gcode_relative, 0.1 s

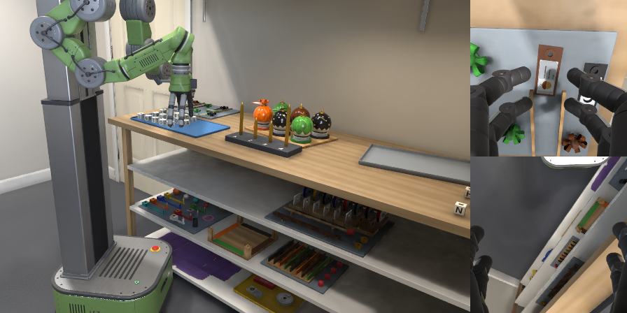R 349 -168 160, 0 0 -100, 0 100 0, 126, tips 18 -74 147, 18 74 147, -18 74 147, -18 -74 147. L 164 650 71, 0 1 -100, -85 53 0, 36, tips 18 26 146, 18 -26 146, -18 -26 147, -18 26 147. Base. Camera 667 -1439 478, -9 94 -33, 99 11 4

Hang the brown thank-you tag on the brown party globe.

T2 G91 G1 X0.0 Y0.1 Z-8.1 A0.0 B0.0 C-1.5 S36.3
